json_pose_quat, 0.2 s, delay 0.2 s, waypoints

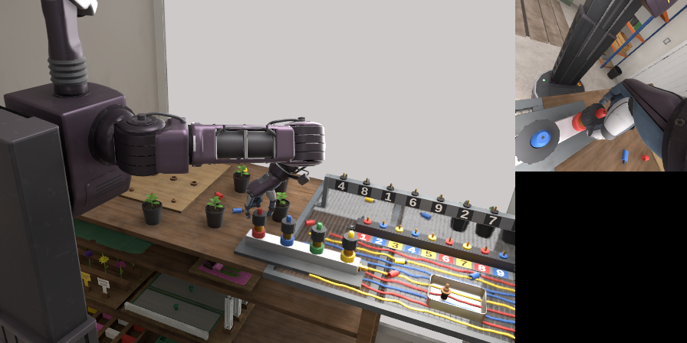R 424 -210 114, 0 1 -100, -74 67 1, 29, tips 12 11 105, 12 68 106, 5 37 62, -8 34 56, -18 33 50. Base. Camera -481 -747 773, 76 46 -45, 54 -84 5
{"arm": {"position": [0.424, -0.210, 0.114], "rotation": [0.001, -0.407, 0.913, 0.004], "gripper": 0.029, "thumb": [0.012, 0.011, 0.105], "index": [0.012, 0.068, 0.106], "middle": [0.005, 0.037, 0.062], "ring": [-0.008, 0.034, 0.056], "little": [-0.018, 0.033, 0.050]}, "base": [0.000, 0.000, 0.000]}

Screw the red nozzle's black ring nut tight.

{"arm": {"position": [0.425, -0.210, 0.114], "rotation": [-0.003, -0.508, 0.861, 0.001], "thumb": [0.011, 0.010, 0.105], "index": [0.013, 0.068, 0.106], "middle": [0.005, 0.037, 0.061], "ring": [-0.008, 0.034, 0.055]}, "base": [0.000, 0.000, 0.001]}
